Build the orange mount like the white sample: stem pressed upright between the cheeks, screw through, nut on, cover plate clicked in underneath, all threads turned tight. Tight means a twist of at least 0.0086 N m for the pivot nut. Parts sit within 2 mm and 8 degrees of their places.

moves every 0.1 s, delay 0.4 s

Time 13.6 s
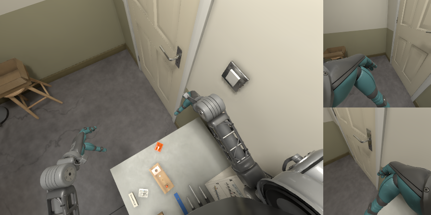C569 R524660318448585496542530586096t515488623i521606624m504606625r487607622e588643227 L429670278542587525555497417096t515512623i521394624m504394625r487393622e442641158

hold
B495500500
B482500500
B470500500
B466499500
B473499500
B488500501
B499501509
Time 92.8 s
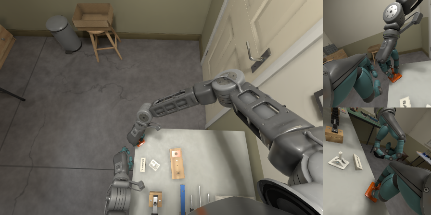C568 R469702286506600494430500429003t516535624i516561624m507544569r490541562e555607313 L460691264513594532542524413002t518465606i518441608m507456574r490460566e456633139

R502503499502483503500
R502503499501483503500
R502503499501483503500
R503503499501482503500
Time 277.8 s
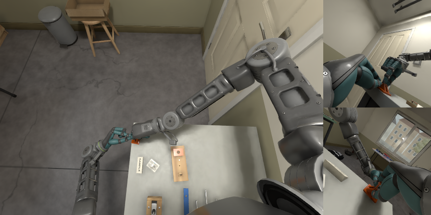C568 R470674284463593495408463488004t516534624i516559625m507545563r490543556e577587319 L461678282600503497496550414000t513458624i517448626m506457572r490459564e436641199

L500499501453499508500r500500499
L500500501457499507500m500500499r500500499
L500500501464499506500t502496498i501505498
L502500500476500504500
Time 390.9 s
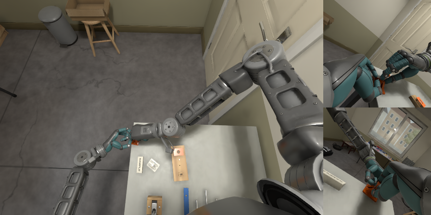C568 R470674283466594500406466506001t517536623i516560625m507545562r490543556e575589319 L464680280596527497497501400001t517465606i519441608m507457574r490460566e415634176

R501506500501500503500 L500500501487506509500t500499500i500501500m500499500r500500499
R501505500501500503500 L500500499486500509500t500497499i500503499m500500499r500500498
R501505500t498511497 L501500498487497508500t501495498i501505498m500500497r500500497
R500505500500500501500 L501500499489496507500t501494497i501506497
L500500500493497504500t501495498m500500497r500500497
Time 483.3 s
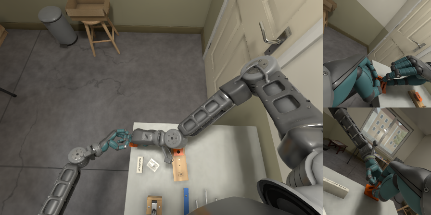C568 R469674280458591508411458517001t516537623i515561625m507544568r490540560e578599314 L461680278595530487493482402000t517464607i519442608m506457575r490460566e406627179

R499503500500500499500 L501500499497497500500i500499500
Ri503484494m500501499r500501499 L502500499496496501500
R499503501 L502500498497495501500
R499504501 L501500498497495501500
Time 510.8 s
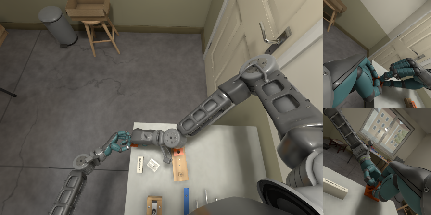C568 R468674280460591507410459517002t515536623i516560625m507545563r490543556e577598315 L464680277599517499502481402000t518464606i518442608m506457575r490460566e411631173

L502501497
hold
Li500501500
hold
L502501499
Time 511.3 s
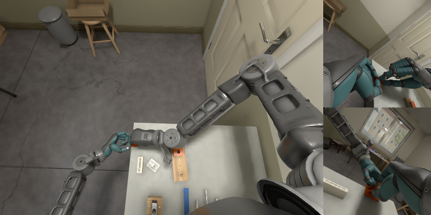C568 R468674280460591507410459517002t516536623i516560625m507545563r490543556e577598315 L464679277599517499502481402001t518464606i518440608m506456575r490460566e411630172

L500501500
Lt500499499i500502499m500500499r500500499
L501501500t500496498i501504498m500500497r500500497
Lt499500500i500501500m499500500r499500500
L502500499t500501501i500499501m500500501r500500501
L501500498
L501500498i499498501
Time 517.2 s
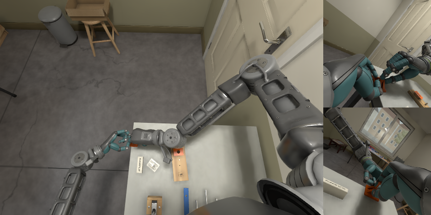C568 R468674280460591507410459517001t516536623i516560625m507545563r490543556e577598315 L463680278596528494493503400001t518465606i519441608m506457575r490460566e414633175

L502500499493496499500t500501500i500500501m500500501r500499500
L503501499496498500500t500500501r500500501
L503500499t500500501r500500501
Li500498500
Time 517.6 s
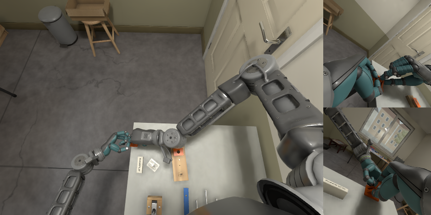C568 R468674280460591507410459517001t516536623i516560625m507545563r490543556e577598315 L463680277598522498502483401000t518465606i519442607m506457574r490460566e410630173

hold
Li499498501
Li499499501
Lt500496500i500504501
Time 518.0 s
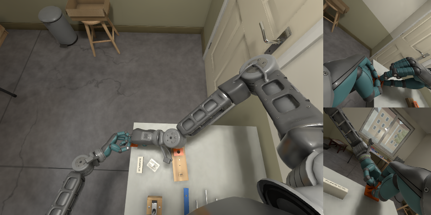C568 R468674280460591507410459517002t516536623i516560625m507545563r490543556e577598315 L463680277598521500505478403000t518464607i519443607m506457575r490460566e409629172

hold
Li501505500
Lt499500500i500500499
Lt500499499i500504498m500500499r500500499
Lt501495496i501507496m500500497r500500497
L502501499t501493495i502510495
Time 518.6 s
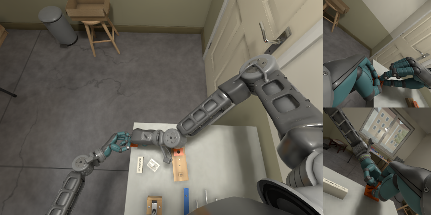C568 R468674280460591507410459517002t516536623i516560625m507545563r490543556e577598315 L463680277598521500505478402000t518461606i518443608m506457575r490460566e409629172

Lm500500497r500500497
L502500499t501492495m500500497r500500497
Lm500500497r500500497
L502500499m500500497r500500497
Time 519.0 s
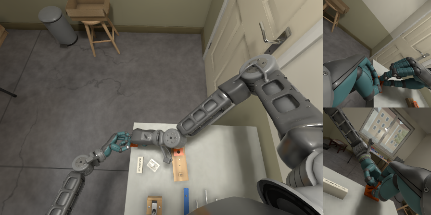C568 R468674280460591507410459517002t516536624i516560625m507545563r490543556e577598315 L463680277598521500505478402000t517460606i519444608m506457573r490460564e409629172

Lm500500497r500500497
hold
Lm500500497r500499498
hold
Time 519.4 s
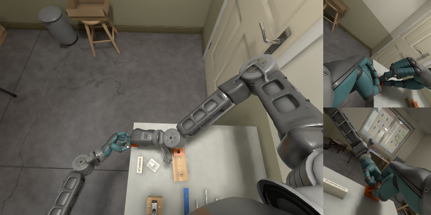C568 R468674280460591507410459517002t516536624i516560625m507545563r490543556e577598315 L463680277598521500505478403000t517460606i519444608m506457569r490460561e409629172

L502500500501501499500
L502500500506503499500m500499498r500499499
L502500500512506498500
L502500500515508499500
L502500501515508500500m500499499r499499499
L502500501515507502500
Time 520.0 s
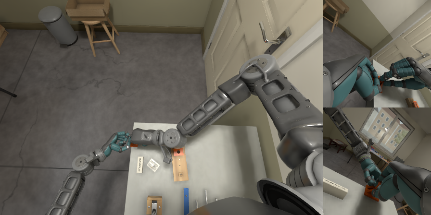C568 R468674280460591507410459517002t516536624i516560625m507545563r490543556e577598315 L463680277598521500504479402000t517461606i519444608m507457565r490459557e409629172

L502500500515507503500
L502500500515507503500e504503511
L502500500514506503500
L502499499512505503500
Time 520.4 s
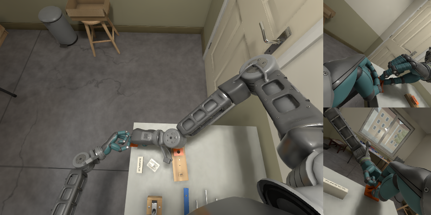C568 R468674280460591508410459517002t516536624i516560625m507545563r490543556e577598315 L463680277598520494495497400000t518461606i519445608m507455563r490458556e414633176

L503500499509503503500
L502500499506502502500
hold
hold
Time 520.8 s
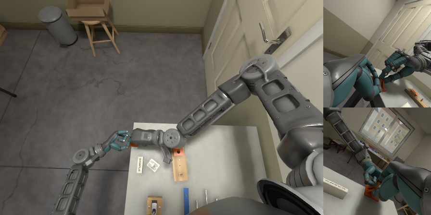C568 R468674280460591507410459517002t516536624i516560625m507545563r490543556e577598315 L463680278596526490485518403000t518461606i519445607m506455563r489457556e417635180

L502500499500500500500t501491495m500500501
Lt500500499i500499499m500500502r500500502
Lt500504500i500495500r500501502
Lm500500502r500501503
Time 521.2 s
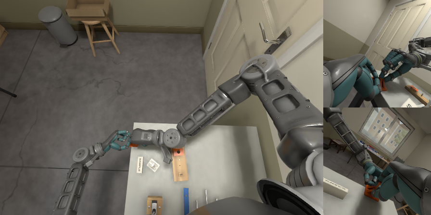C568 R468674280460591507410459517002t516536624i516560625m507545563r490543556e577598315 L463680278595529490482526405000t518461606i519445607m506455563r489457556e418636181

Lt501504500i499496501m500500502
Lm500500502r500500502
Rt499509497 Lt502501500m500500502
Lt501498500i500502500r500500501
Lt500492498i501507499m500500502r500500501
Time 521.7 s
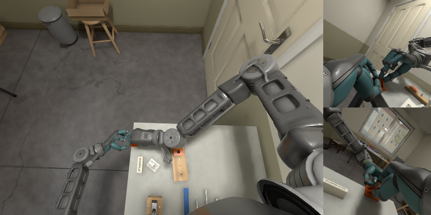C568 R468674280460591507410459518002t516536624i516560625m507545563r490543556e577598315 L464680278595529490482526405000t518464606i519442606m506455565r489458558e418636181

Lt500487496i502512497
Lt498488496i502513496
Li502510496r500500501
Lt499489494
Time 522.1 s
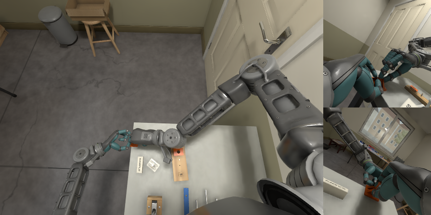C568 R468674280460591507410459517002t516536623i516560625m507545563r490543556e577598315 L464680278595529490482526405002t520465606i518441606m507455567r489458560e418636181

hold
hold
hold
Lm500500501
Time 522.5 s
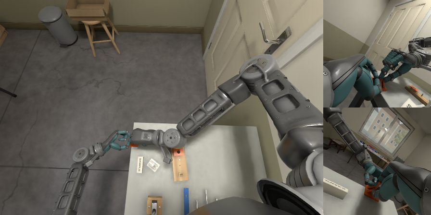C568 R468674280460591507410459517002t516536623i516560625m507545563r490543556e577598315 L463680278595529490482526405000t518461607i520447607m507455568r489458561e418635181

Lt500489493
hold
Lt502489493
Lt502493495i499504497
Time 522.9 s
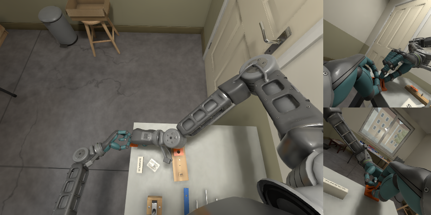C568 R468674280460591507410459517002t516536623i516560625m507545563r490543556e577598315 L463680278595529490482526405000t517461607i522447607m506455569r489458562e418635181

Lt501501498i498497500
Lt500504499i498494501
Li499494501
hold
Lt500502500
hold
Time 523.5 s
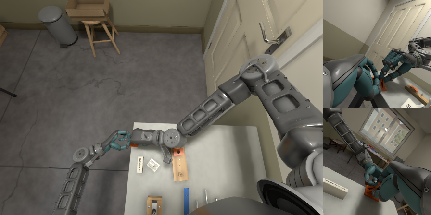C568 R468674280460591507410459518002t516536623i516560625m507545563r490543556e577598315 L463680278595529490482526405000t518461606i521446606m506455569r489458562e418635181

Lt500500501i500501500
Lt500501501i500500501m500501503r500501502
Li499499501m500501504r501501504
Lt499503500i498498501m500501504r501501504
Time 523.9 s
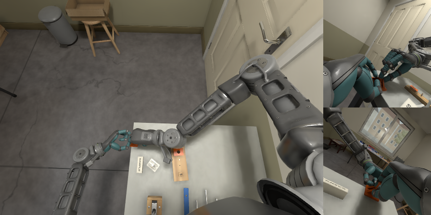C568 R468674280460591507410459517002t516536623i516560625m507545563r490543556e577598315 L464680278595529490482526405002t518465606i520441607m506455569r489458562e418636181

L500500499499498500500t500506500i498494501
L499500499496496501500t499507500i498494501r500501501
L498500499494494502500t499506501i499497500
L499500500493492502500
L500500500494493502500i500501500
hold
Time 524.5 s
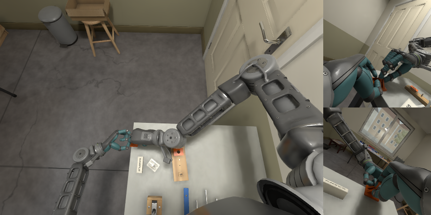C568 R468674280460591507410459517002t516536623i516560625m507545563r490543556e577598315 L464680278595529491483526405004t518467606i518439608m507456574r490459566e418635180

hold
Lt500499500
Li500501500
L499500499495500499500t501495500i501505500
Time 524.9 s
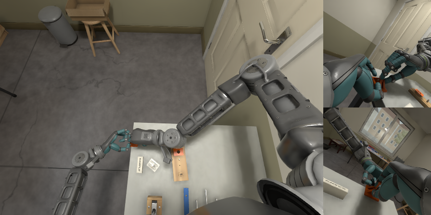C568 R468674280460591507410459518002t516536623i516560625m507545563r490543556e577598315 L463680278595532497492516402012t517472606i518435608m507456574r490460566e416634175

L498500499489500498500
L498500498485498497500t500496500i500504500
L500500498485495496500t500497500i500502500
L500500497485493496500
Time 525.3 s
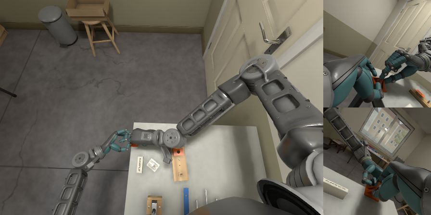C568 R468674280460591507410459517002t516536623i516560625m507545563r490543556e577598315 L463680278595532497492515401010t517471607i518436608m507456574r490460566e415634175

L501501497485493497500t500498500e488490494
L500501498486492498500t500500499i500503499r500500499
L500500498487491500500i500501500r500499500
L502500498491493501500t500498498i501503498m500500499r500500499
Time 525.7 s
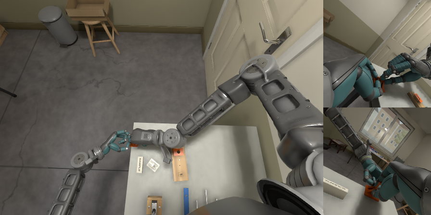C568 R468674280460591507410459517002t516536623i516560625m507545563r490543556e577598315 L463680277596526496497494400003t518466607i518441608m507456574r490460566e412631174

L503500499t500499500i500499500m499500500r500500501
L503500500499499500500t500499501
L503500499m500500501
hold
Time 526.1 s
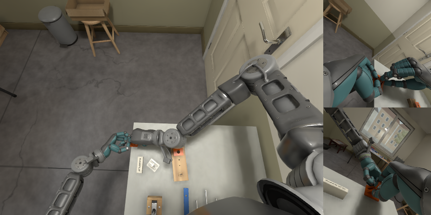C568 R468674280460591507410459518002t516536623i516560625m507545563r490543556e577598315 L463680276597525502509474404001t518465606i518443608m507456574r490460566e407627171

Li499499501
hold
hold
L502501500
L502501501i499498502
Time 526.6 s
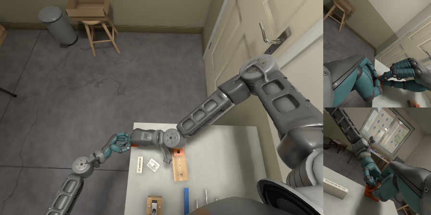C568 R468674280460591507410459518002t516536623i516560625m507545563r490543556e577598315 L463680277597525504511473404000t518464606i518442607m506456574r490460567e406626170

hold
L503500501
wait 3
Lt500496500i501505500
L502501500
Li501506499
Lt500497500i500500499
Lt500499499i500503498r500500499
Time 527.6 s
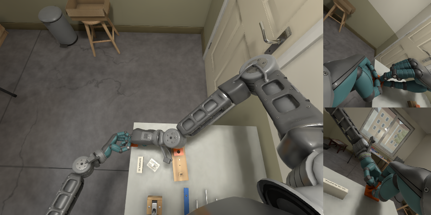C568 R468674280460591507410459518002t516536623i516560625m507545563r490543556e577598315 L463680277597525504511473404000t518464606i518442608m506456574r490460567e406626171

Lt501496497i501506496m500500497r500500497
Lt501493495i502510494
Lm500500497r500500497
Lm500500497r500500497
Lm500500497r500500497
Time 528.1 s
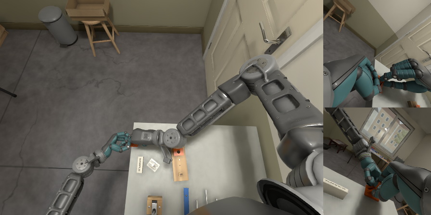C568 R468674280460591507410459517002t516536623i516560625m507545563r490543556e577598315 L463680277597525504511473404000t517461606i519445608m506456574r490460565e406626171

Lm500500497r500500497
Li501510495m500500497r500500497
hold
Rt501509498 Lt502492495m500500497r500499498
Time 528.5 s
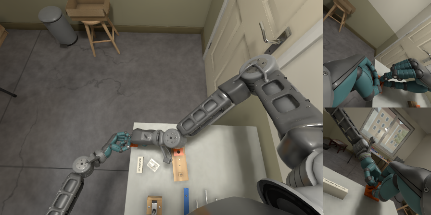C568 R468674280460591507410459517002t516536623i516560625m507545563r490543556e577598315 L463680277597525504511473404000t517461606i519445608m506456570r490460562e406626171

hold
Lt502491495m500500497r500499498
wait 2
Lt501495497i501504497m500500502r500500502
Lt500503500i501496500m500500503r500501503
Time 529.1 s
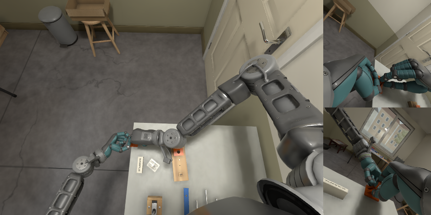C568 R468674280460591507410459517002t516536624i516560625m507545563r490543556e577598315 L463680277597525504511473404000t517461606i519446608m507456565r490459557e406626171

Lt500504500i500495500m500500504r500501503
Lm500500503r500501502
Lt501503501r500500502
Lm500500502r500500502
Lt501500500i499500500
Lt501496499i500504499m500500502r500500501
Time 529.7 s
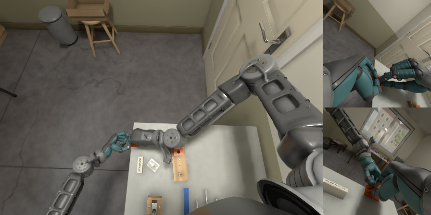C568 R468674280460591507410459517002t516536624i516560625m507545563r490543556e577598315 L463680277597525504511473404000t517462605i519443607m507456566r490459559e406626171

Lt501490497i501510497r500500501
Lt501487496i502513496
Lt499489496i502512496r500500501
Lm500500501
Lt499489494i502511494
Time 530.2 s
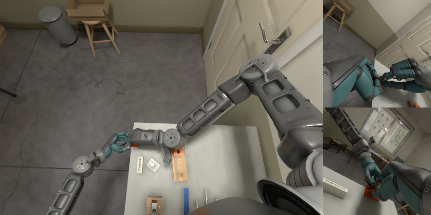C568 R468674280460591507410459517002t516536624i516560625m507545563r490543556e577598315 L463680277597525504511473404000t518462605i519444607m507456570r490460562e406626171

Li502511493
hold
Lr500500501
hold
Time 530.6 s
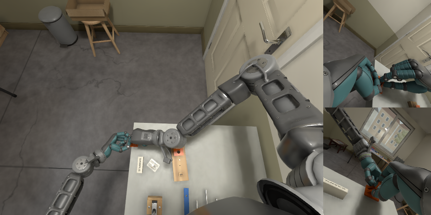C568 R468674280460591507410459517002t516536624i516560625m507545563r490543556e577598315 L463680277597525504511473404000t518461607i519446609m507456570r490460563e406626171

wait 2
Lt502491494i499509494
Lt501498497i499502497
Lt500503499i500496499
Lt500504500i501496500
